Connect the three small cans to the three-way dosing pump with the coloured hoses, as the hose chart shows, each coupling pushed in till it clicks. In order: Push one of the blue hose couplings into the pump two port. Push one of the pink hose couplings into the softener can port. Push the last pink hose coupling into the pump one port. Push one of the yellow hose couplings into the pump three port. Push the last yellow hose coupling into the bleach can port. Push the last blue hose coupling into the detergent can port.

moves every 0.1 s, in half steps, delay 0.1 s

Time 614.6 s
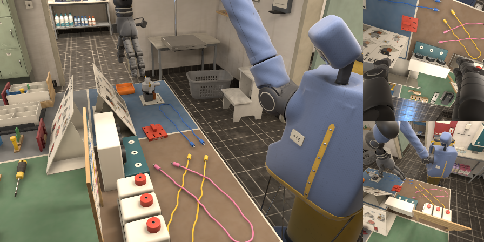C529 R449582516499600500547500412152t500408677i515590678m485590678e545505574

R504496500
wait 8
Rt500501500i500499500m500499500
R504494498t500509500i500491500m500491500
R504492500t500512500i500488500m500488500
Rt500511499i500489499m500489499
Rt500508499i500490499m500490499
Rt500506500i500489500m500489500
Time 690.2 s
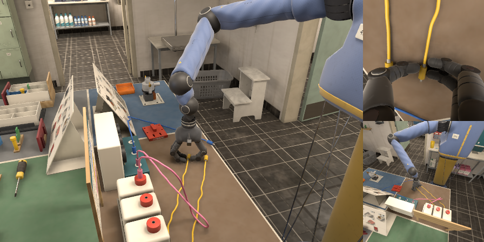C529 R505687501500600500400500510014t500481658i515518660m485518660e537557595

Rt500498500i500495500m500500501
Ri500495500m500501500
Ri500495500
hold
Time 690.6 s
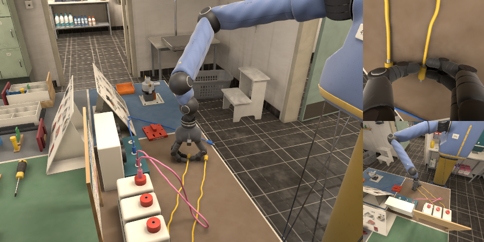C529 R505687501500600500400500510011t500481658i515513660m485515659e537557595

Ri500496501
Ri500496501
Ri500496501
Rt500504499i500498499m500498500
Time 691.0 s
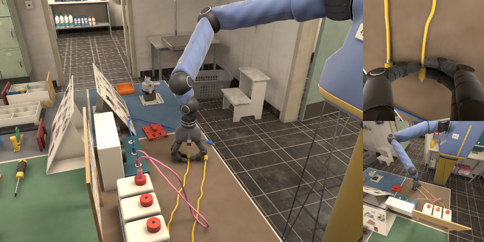C529 R505687501500600500400500510011t500480658i515510660m485516659e537557595

Rt500511495i500493496m500492497
Rt500517491i500488493m500487494
Rt500518490i500486492m500486493
hold
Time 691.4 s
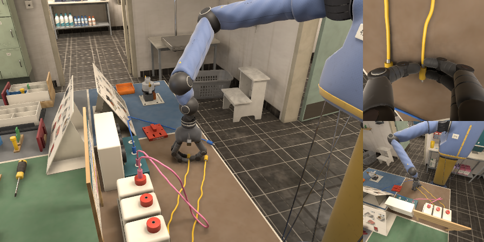C529 R505687501500600500400500510007t500483657i515509659m485515659e537558595

hold
R504486500
R503470501498500501500
R499448503487502505500t500515492i500486493m500487494
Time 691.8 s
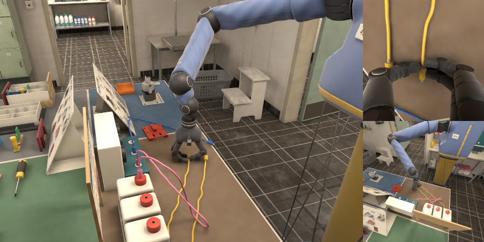C529 R505686501500600500400500510006t500484657i515509659m485515659e537557595

R500436504476504511500t500512494i500489495m500489496
R495430510469506516500t500514493i500487494m500488495
R490432512466508519500t500516491i500485492m500486493
R481432513466510523500t500518489i500484490m500484491
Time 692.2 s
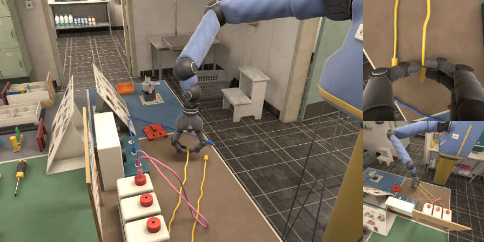C529 R504674502493599486401494513006t500484658i515510661m485515660e548551608

R477438513467512527500m500484492
R470444517471514530500i500484490
R465448519473516531500
R461452521474518533500
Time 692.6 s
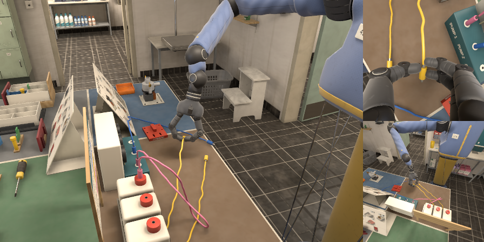C529 R498662505473590467405480524005t500484658i515510661m485515660e568542623

R457460522474518533500
R451468524474520533500
R446476526474522533500
R442482523471522532500
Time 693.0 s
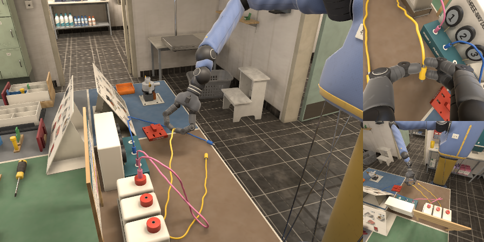C529 R488653510449575458416465541005t500484658i515509661m485514660e581537631

R440488522469524531500
R440496518465524528500
R439502514463524526500e471548479
R438508510460524525500
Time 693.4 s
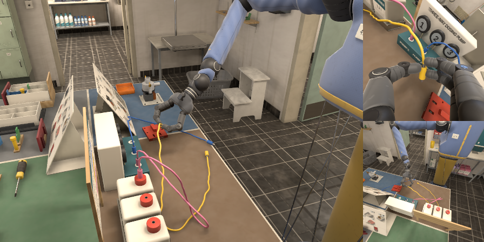C529 R474650514429553454432461562005t500484658i515509661m485515660e582541631

R437510508458524524500
R441516507456524520500
R442516504454522519500
R443518502451522518500
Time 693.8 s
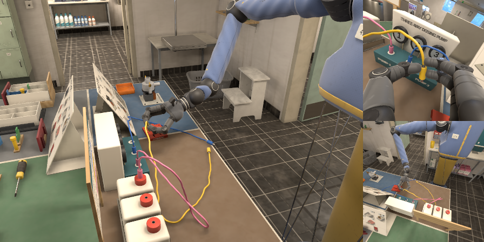C529 R459652517415527455449474582005t500484658i515509661m485515660e574555624

R444520499451520518500
R451518499462514514500e467584444
R463514499476510509500
R474506499
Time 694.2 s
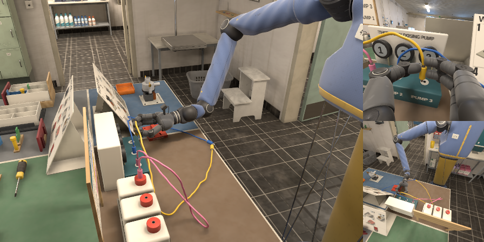C529 R447656517408504461460498592005t500484658i515510661m485515660e567573613

R485506499
R491502499
R497500497
R499498496
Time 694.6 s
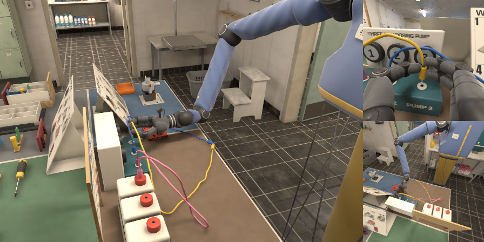C529 R442657518407500463463501593005t500484658i515510661m485515660e565578610

R499498498
hold
hold
hold
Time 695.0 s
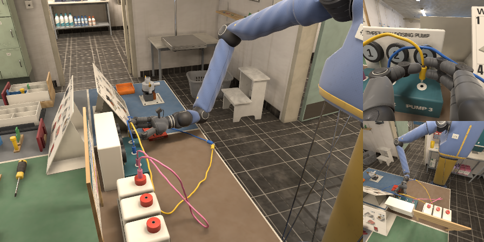C529 R441658517407500463463501593005t500484658i515510661m485515660e564578609

hold
hold
hold
hold
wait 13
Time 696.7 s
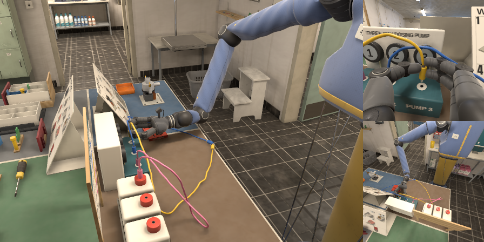C529 R441658518407500463463501593005t500484658i515510661m485515660e564578609

hold
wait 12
R503502497505500502500
R503508497508500505500
R503510497506500504500
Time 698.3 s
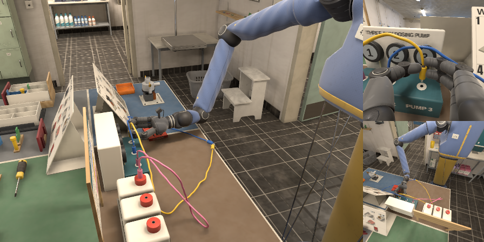C529 R441658517407500463463500593005t500484658i515510661m485515661e564578609

R504508499503500501500
R504508499
R503508497
R503506497
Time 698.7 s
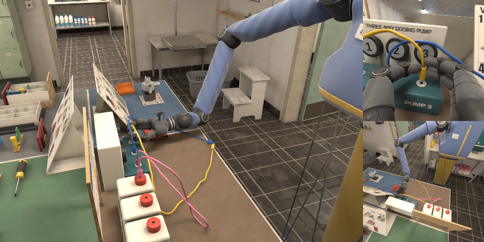C529 R441661517407500463463496593005t500484658i515510661m485515661e564580608

R502504499
hold
R502500499
hold
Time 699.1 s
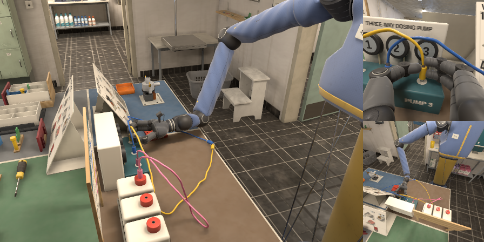C529 R442662517407500463463497593005t500484657i515510661m485515661e564581607

hold
hold
R504506499
R504512499
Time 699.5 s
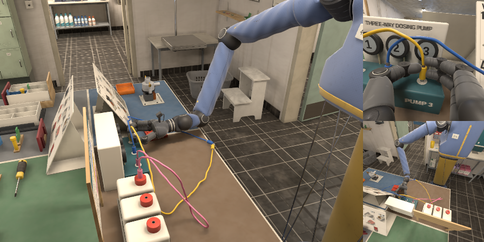C529 R441662517407500463463497593005t500484657i515510662m485515661e564581607

R504518500
R504518500
R504518500
R504516499
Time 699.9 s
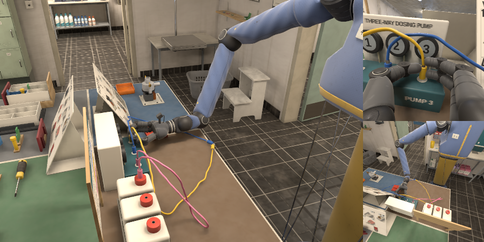C529 R442664517407500463463497593005t500484657i515510661m485515661e564583606

R504512500
hold
R504508500
R504504499e494500496
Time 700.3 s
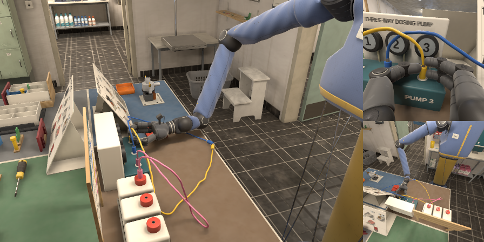C529 R442665517407500463463497593006t500484657i515510662m485515661e564583606

R504500499
hold
R504500499
hold
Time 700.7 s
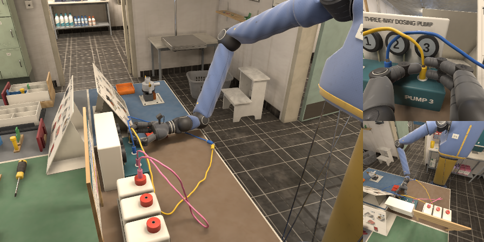C529 R442665517407500463463497593005t500484657i515510662m485515661e563582606

hold
Rt500515492i500486491m500486492
Rt500504497i500498495m500497496
Rt500491501i500512498m500508499
Rt500487502i500516499m500512500
Rt500486502i500516499m500512500
Rt500493501i500509500m500507500
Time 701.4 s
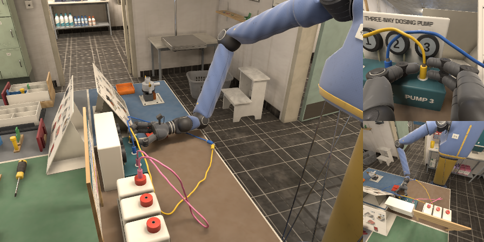C529 R442665517407500463463497593021t500477658i515519660m485521660e563583606

R502494499t500498500i500503500m500502500
hold
hold
hold
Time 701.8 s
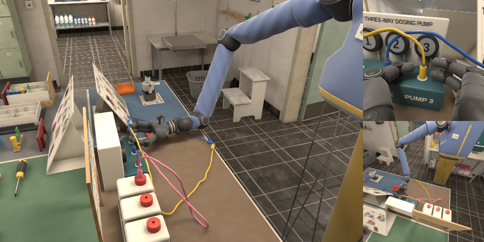C529 R442665517407500463463497593035t500471659i515528660m485528660e563583606

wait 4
R509494501
R519492506
R534488511
R551482517
R564476519504498499500
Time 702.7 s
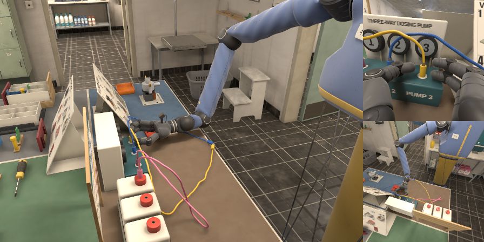C529 R445664519407500463463497593035t500471659i515528660m485528660e565581608

R570470517512492493500e528440547
R571470512520486486500e529414555
R569472509527480481500
R570474506530476478500
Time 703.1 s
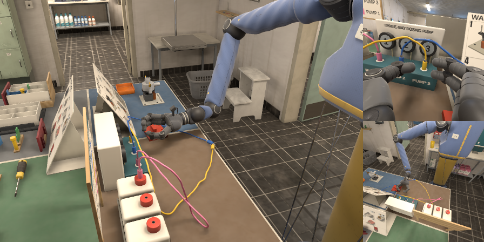C529 R460659522409509459459491591035t500471659i515528660m485528660e572569618

R570476504532476476500
R571480502533476475500
R570482500533476475500
R570484500533476473500
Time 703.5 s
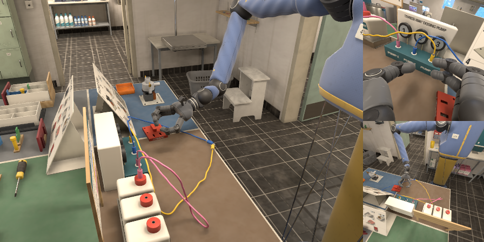C529 R475656523419534451443480580035t500471659i515528660m485528660e582547630

R571486497533474473500
R571488497535474474500
R570490498535476474500
R569490496535476472500
